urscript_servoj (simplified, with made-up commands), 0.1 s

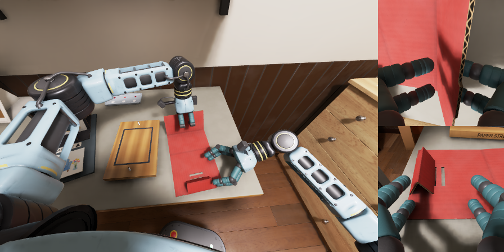R joints 28 42 -42 113 108 -76 22, 327 -20 30, -38 81 -45, 91 42 0, 75, tips 19 -46 131, 19 45 131, -19 47 131, -19 -45 130. L joints 90 34 -90 89 -81 91 81, 483 118 45, -13 -6 -99, 89 43 -14, 15, tips 19 17 107, 19 -15 107, -19 -15 107, -19 16 107. Torso joints 674. Base. Head 13 50. Camera 127 18 470, 63 15 -76, 23 -97 0
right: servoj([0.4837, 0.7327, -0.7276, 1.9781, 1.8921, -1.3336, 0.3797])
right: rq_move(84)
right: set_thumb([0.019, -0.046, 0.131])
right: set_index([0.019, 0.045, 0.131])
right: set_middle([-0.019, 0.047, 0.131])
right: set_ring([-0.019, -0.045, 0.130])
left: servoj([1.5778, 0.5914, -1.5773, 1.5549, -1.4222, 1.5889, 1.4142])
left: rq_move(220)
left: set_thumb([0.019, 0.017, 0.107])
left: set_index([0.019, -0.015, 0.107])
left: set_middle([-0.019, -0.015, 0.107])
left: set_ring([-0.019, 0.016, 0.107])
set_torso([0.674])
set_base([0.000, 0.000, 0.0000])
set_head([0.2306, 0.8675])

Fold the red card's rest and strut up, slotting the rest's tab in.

right: servoj([0.4808, 0.7283, -0.7356, 1.9643, 1.8827, -1.3357, 0.3703])
right: rq_move(83)
right: set_middle([-0.019, 0.045, 0.131])
right: set_ring([-0.019, -0.046, 0.131])
left: servoj([1.5961, 0.6114, -1.5793, 1.6662, -1.4490, 1.5790, 1.5050])
left: rq_move(255)
left: set_thumb([0.019, 0.010, 0.103])
left: set_index([0.019, -0.004, 0.100])
left: set_middle([-0.019, -0.004, 0.099])
left: set_ring([-0.019, 0.004, 0.099])
set_torso([0.673])
